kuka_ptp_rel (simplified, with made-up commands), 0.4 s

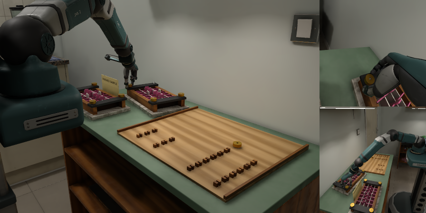R joints -37 66 62 11 14, 650 472 898, -3 16 -99, 90 43 4, 24, tips 15 20 124, 15 74 126, 6 43 74. Torso joints 703. Base. Camera -124 -663 1254, 61 72 -33, 76 -65 -1

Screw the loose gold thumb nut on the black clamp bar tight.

PTP_REL {A1 -0.24, A2 0.64, A3 -2.60, A4 3.70, A5 -4.30}
GRIP(24.0)
